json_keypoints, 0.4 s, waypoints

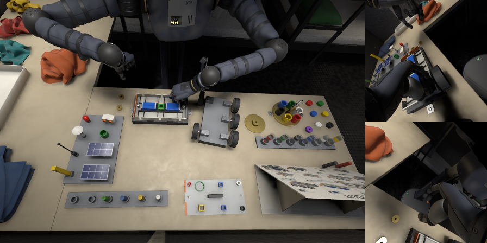R 271 -291 133, 0 0 -100, -98 19 0, 43, tips 15 18 124, 24 76 125, 7 76 125, -10 40 66, -21 39 59. L 402 -53 58, -5 1 -100, 22 98 0, 19, tips 15 -30 124, 24 -64 125, 6 -64 125, -10 -43 56, -22 -42 51. Base. Camera 864 -182 744, -44 15 -89, 20 98 6
{"right": {"points": [270.8, -291.0, 253.3, 301.7, -296.7, 133.3, 239.8, -284.7, 133.4], "thumb": [14.8, 17.9, 124.0], "index": [23.9, 75.7, 125.0], "middle": [6.8, 76.2, 125.4], "ring": [-9.8, 40.4, 66.0], "little": [-21.5, 39.0, 59.4]}, "left": {"points": [408.4, -54.7, 178.2, 406.4, -34.4, 58.4, 397.9, -72.0, 58.4], "thumb": [15.3, -30.3, 124.0], "index": [24.0, -64.1, 125.3], "middle": [6.4, -63.9, 125.1], "ring": [-10.0, -43.4, 55.7], "little": [-22.0, -42.3, 50.7]}, "base": [0.0, 0.0, 0.000]}

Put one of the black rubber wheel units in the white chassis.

{"right": {"points": [271.4, -290.1, 253.6, 301.4, -297.0, 133.5, 240.2, -284.5, 133.8], "thumb": [15.0, 18.2, 124.0], "middle": [6.8, 75.7, 125.5], "little": [-21.3, 38.9, 59.5]}, "left": {"points": [407.1, -54.9, 187.3, 407.0, -31.9, 67.5, 397.6, -75.4, 67.4], "thumb": [15.3, -27.3, 124.0], "index": [24.0, -67.1, 125.3], "middle": [7.4, -66.9, 125.1], "ring": [-10.2, -43.7, 55.6], "little": [-21.7, -42.3, 50.7]}, "base": [0.0, 0.0, 0.001]}
